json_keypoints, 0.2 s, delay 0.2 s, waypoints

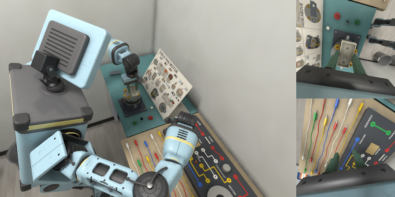R 497 -355 1013, -1 -1 -100, 86 52 -1, 42. L 467 76 1033, 0 0 -100, -99 13 0, 40. Base. Camera 158 -609 1794, 35 56 -75, 87 -50 3
{"right": {"points": [497.6, -354.3, 1132.6, 470.1, -371.2, 1013.0, 522.9, -339.4, 1012.2]}, "left": {"points": [466.6, 76.7, 1153.1, 437.4, 80.1, 1033.0, 496.7, 72.3, 1033.2]}, "base": [0.0, 0.0, 0.000]}

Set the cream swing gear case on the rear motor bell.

{"right": {"points": [498.1, -354.1, 1132.3, 470.2, -371.6, 1012.8, 523.6, -338.6, 1012.0]}, "left": {"points": [466.6, 76.9, 1144.4, 442.4, 79.7, 1024.3, 491.7, 72.6, 1024.5]}, "base": [-0.1, -0.5, 0.000]}
